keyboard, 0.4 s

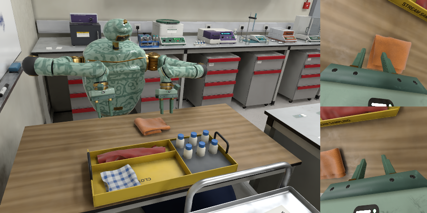R -235 545 991, 17 93 -33, -90 0 -45, 45. L 62 583 1120, 6 94 -34, -91 -9 -41, 45. Base. Camera 1462, 2 44 90, 100 -5 0

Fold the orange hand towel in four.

R> a30 s10 L> a8 f42 s10
